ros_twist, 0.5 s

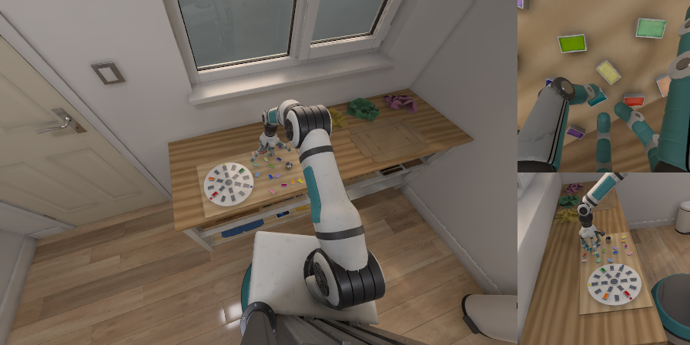R 689 196 55, -1 0 -100, 91 42 0, 29, tips 0 -22 147, 112 -37 130, 13 18 146, -13 18 146, -113 -37 129. Camera 13 194 886, 54 5 -84, 9 -100 0

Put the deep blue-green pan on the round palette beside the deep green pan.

twist: {linear: {x: 0.019, y: -0.024, z: -0.016}, angular: {x: -0.01, y: 0.00, z: -0.10}}
gripper: {position: 0.029}
thumb: {thumb_x: 0.000, thumb_y: 0.000, thumb_z: 0.000}
index: {index_x: 0.000, index_y: 0.000, index_z: 0.000}
middle: {middle_x: 0.000, middle_y: 0.000, middle_z: 0.000}
ring: {ring_x: 0.000, ring_y: 0.000, ring_z: 0.000}
little: {little_x: 0.000, little_y: 0.000, little_z: 0.000}
